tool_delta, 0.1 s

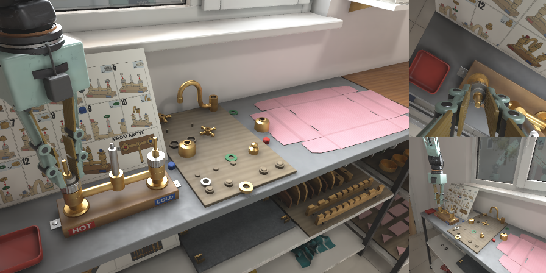R -245 389 442, 0 100 0, 62 0 78, 25. Camera 1303, 3 56 83, 100 -5 0

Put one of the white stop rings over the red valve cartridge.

R500500500500500500515
